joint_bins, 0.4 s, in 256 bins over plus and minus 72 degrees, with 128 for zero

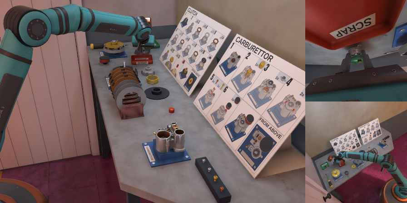R joints -37 29 78 37 41 -57, 809 664 26, 21 65 -73, -95 31 0, 32. Camera 527 -830 581, 18 85 -50, 98 -21 0

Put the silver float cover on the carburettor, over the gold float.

128 127 125 125 131 132 48
